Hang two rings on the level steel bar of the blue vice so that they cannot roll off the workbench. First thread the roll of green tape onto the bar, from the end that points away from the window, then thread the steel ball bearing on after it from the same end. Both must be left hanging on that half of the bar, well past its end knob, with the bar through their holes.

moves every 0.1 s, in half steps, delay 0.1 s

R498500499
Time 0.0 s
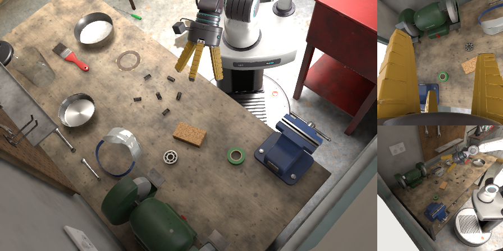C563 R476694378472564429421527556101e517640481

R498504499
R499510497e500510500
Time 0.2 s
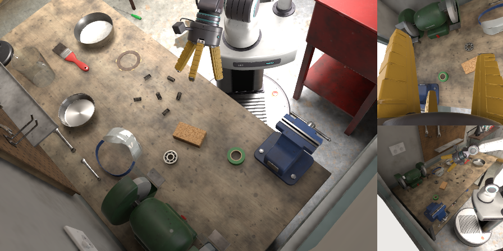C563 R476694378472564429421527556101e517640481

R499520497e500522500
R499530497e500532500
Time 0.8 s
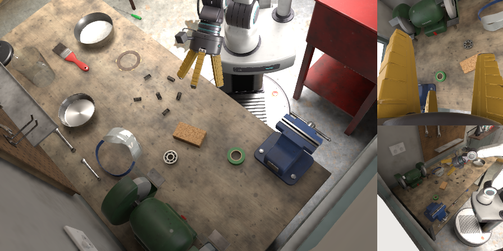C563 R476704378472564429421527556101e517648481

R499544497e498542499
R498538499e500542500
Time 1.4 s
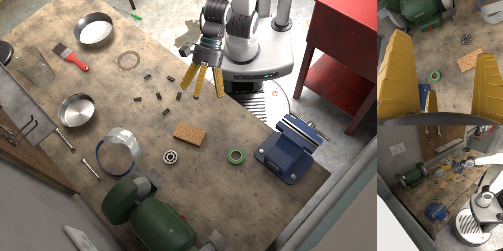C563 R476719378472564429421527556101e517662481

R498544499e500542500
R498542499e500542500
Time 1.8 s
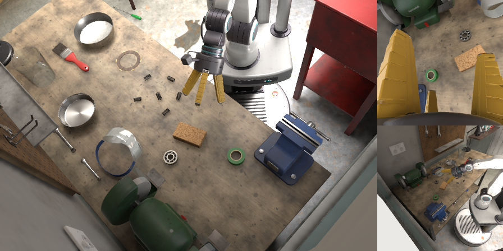C563 R476728378472564429421527556101e517671481

R498544499e500542500
R498542499e500542500
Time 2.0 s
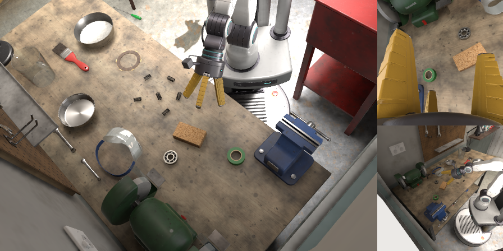C563 R476732378472564429421527556101e517675481

R498540499e500542500
R499540497e500542500
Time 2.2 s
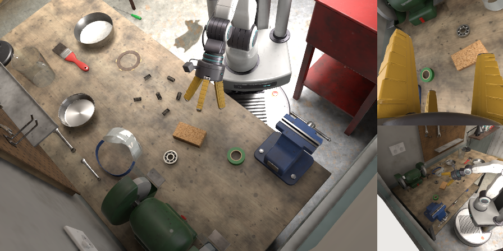C563 R476737378472564429421527556101e517680481

R499542497e500542500
R498542499e500542500
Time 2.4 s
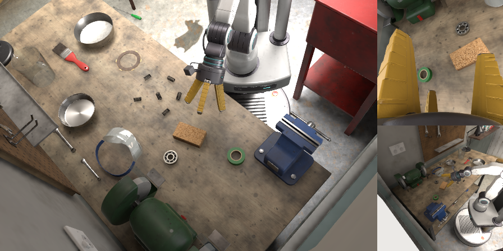C563 R476741378472564429421527556101e517684481

R498542499e500542500
R498540499e500542500
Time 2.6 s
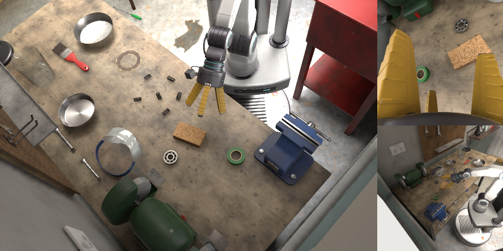C563 R476746378472564429421527556101e517689481

R499534497e501542503
R498524499e501536503
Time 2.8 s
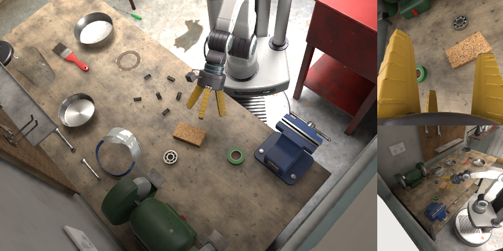C563 R476750378472564429421527556101e517694481

R500514500e501520503
hold
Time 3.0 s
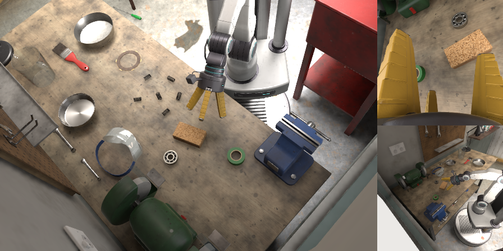C563 R476752378472564429421527556101e517698481

R499502497
hold
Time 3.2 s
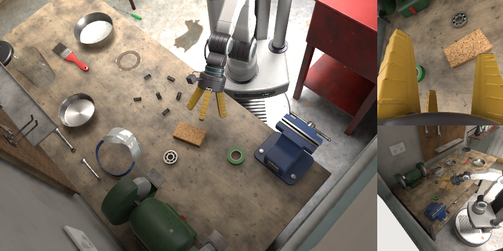C563 R476752378472564429421527556101e517699482

hold
hold
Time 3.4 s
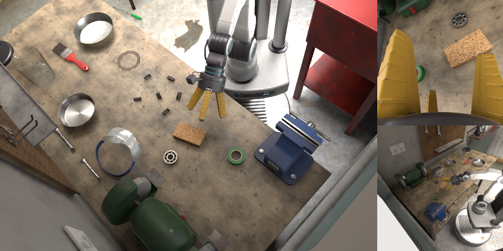C563 R476752378472564429421527556101e517698481

R510504483498496499478
R524506465498494496500
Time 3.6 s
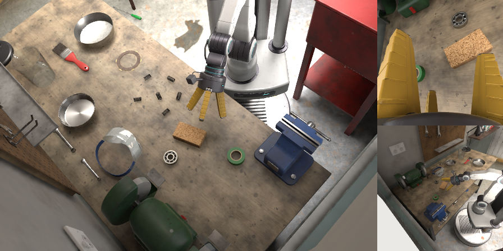C563 R476752378472564429421527555101e517698481

R538508446496490495500
R549512431494488494500
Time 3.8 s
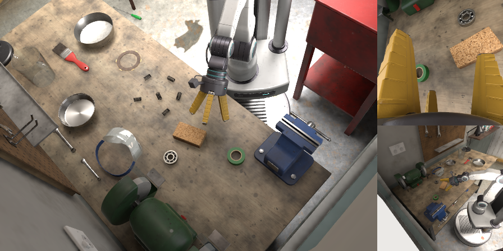C563 R479753373475564427420529553101e516698479

R560522424492486493500
R567528424491486492500
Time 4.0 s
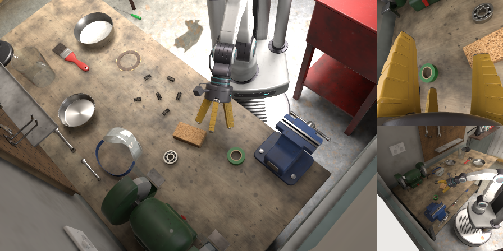C563 R484754366480563425418532548090e514698475

R568534431492488490500
R562536440494490491500
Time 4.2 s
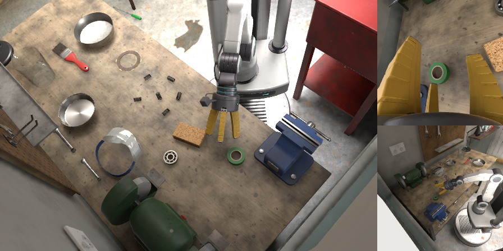C563 R491758358485561422417535543080e512698468

R549532455494492494500
R537524471496494495500
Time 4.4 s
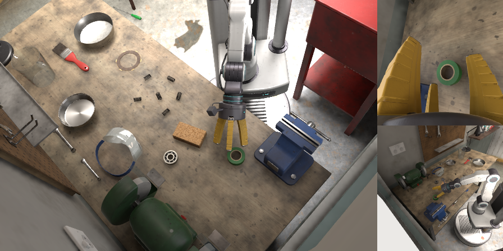C563 R497762352490560421417538540080e511698462

R520514486
hold
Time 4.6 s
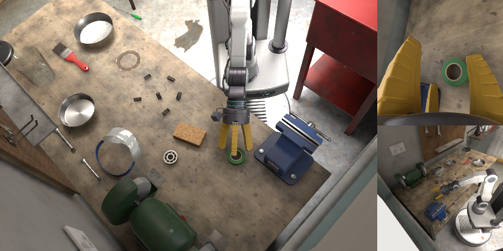C563 R500764350492559420417540538080e511699458

hold
hold
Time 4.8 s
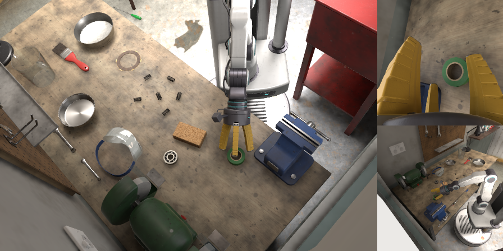C563 R501764349492559420417540538080e511699458

R499516495
R497532489
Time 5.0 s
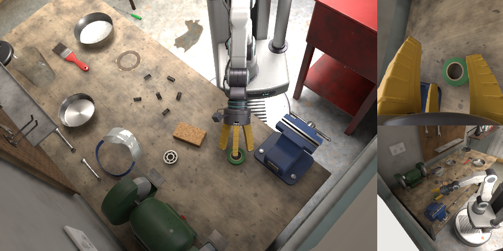C563 R501764349492559420417540538080e511699458

R497536489
R496532491
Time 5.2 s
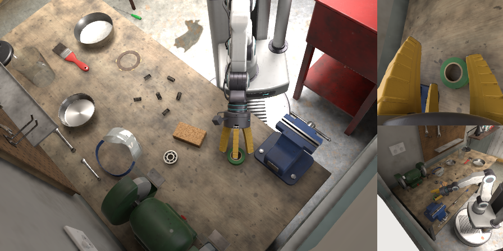C563 R501768348492559420417540538080e511699455

R498526492
R498522492
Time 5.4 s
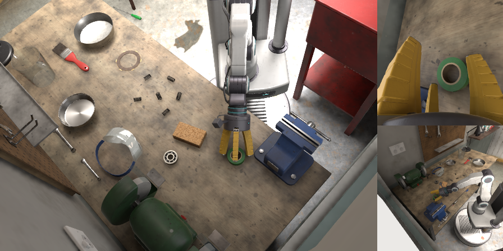C563 R500771347492559420417540538080e511700453

R498514496
R498506499
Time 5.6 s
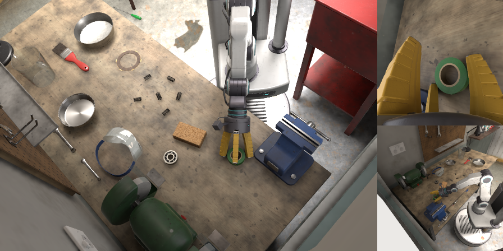C563 R500773346492559420417540538080e511700451

hold
R500500500500500500475
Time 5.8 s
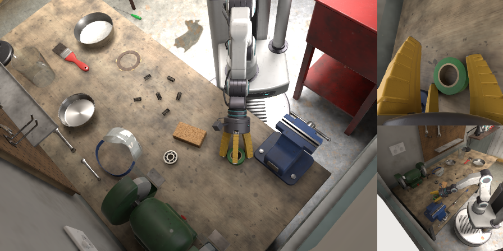C563 R500774347492559420417540538080e511700450

hold
hold
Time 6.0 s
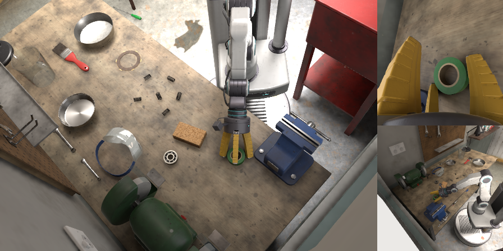C563 R500774347492559420417540538080e511700450

hold
hold
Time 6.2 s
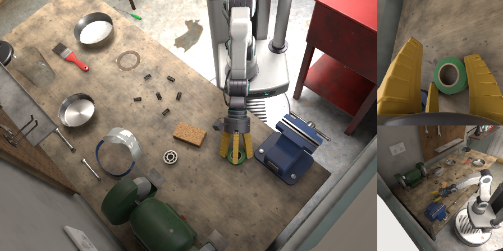C563 R500774347492559420417540538072e511700450

R498500499
hold
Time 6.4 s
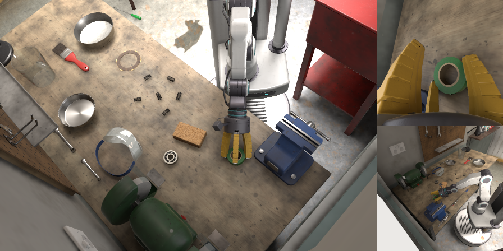C563 R500774347492559420417540538070e511700450

hold
hold
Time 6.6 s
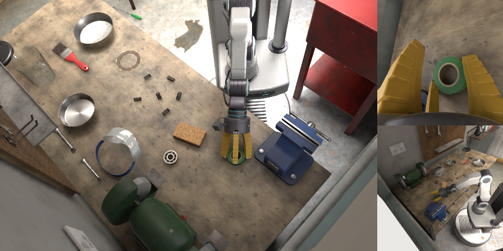C563 R500774347492559420417540538069e511700450

R502488504500504493500
R505474508501508487500
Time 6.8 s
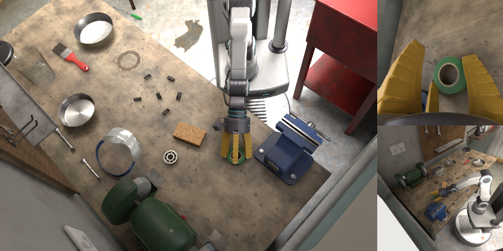C563 R500774347492559420417541538069e511700450

R508462514500512481500
R512460519501516475500
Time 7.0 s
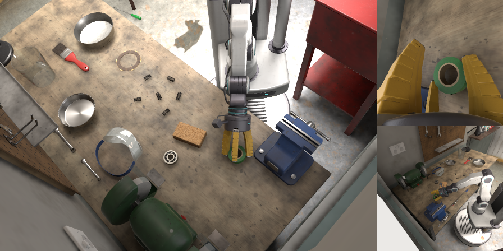C563 R501770348492560420421545541069e511700452

R514462520502520471500
R515470521503520469500
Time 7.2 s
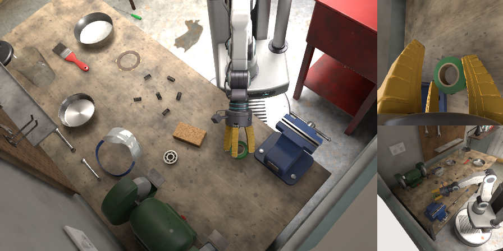C563 R503766350493561421429553546069e511699456

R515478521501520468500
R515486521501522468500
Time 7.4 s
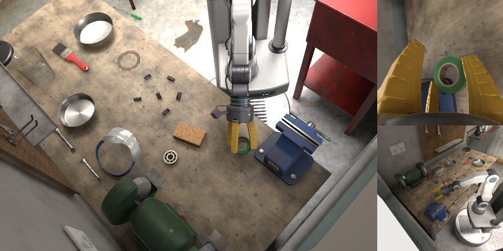C563 R504763352494562422440560552069e512698460

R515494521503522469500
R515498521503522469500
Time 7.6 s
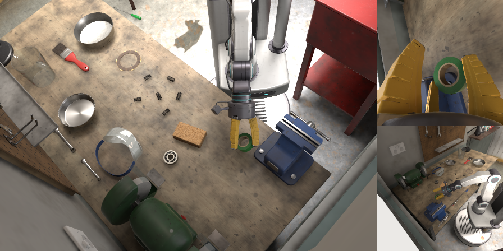C563 R506761355495563422452567557069e512698463

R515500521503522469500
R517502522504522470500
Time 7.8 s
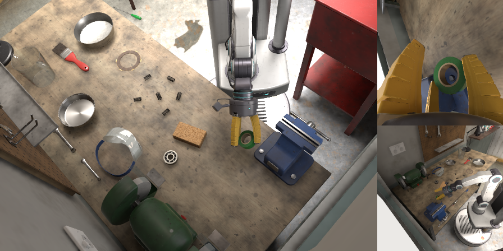C563 R508761357496564423465571561067e512698465

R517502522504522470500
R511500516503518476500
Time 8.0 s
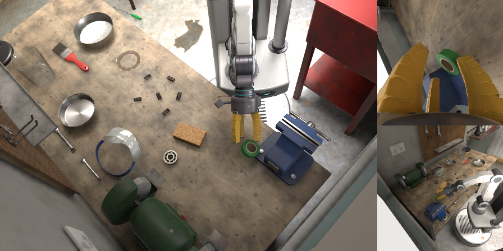C563 R509761360498565424478573564056e513698467

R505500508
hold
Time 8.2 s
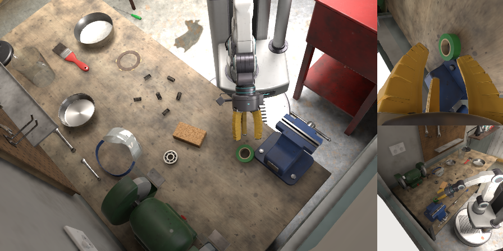C563 R510761362498566425488574566056e513698469

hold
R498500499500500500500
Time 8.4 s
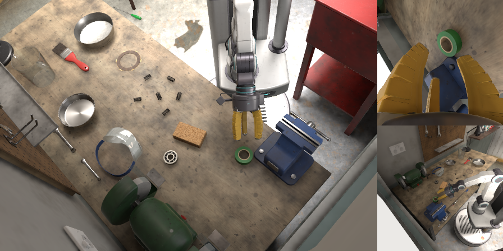C563 R510761362498566425488574566056e513698469

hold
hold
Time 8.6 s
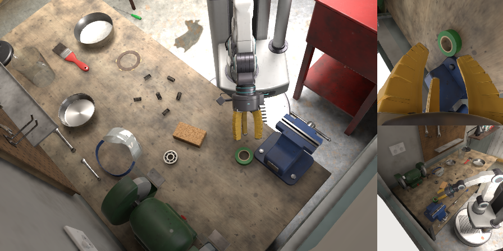C563 R510761362498566425488574566056e513698469

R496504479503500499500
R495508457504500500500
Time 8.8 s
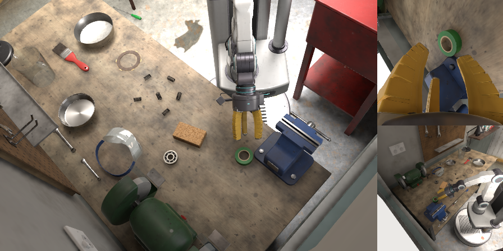C563 R510761361498566425488574566056e513698469

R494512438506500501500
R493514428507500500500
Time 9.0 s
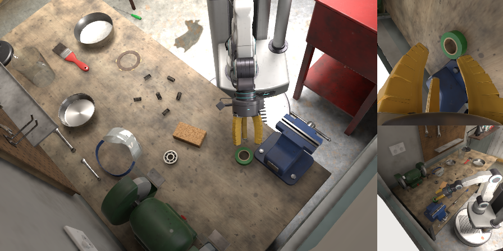C563 R510762356498568427488573568056e513698464

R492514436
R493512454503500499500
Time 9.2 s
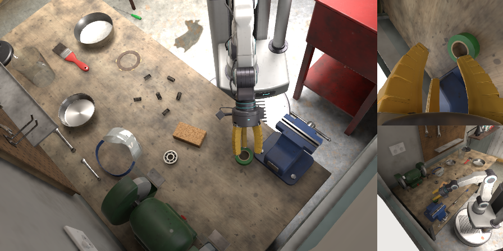C563 R509764348498570429488571570056e512699456

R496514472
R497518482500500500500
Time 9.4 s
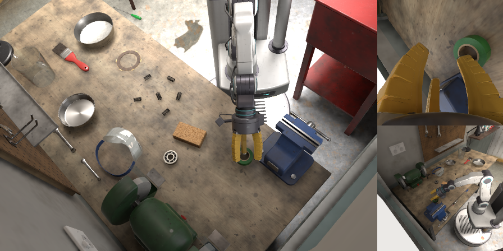C563 R509765344498571429488570570056e512700450

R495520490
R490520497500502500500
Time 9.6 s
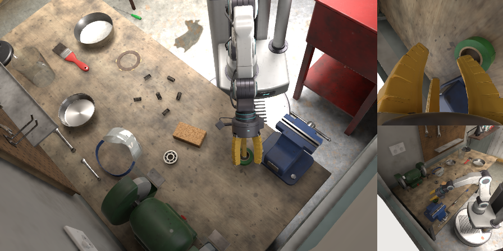C563 R509767342498571429488570570056e512701448

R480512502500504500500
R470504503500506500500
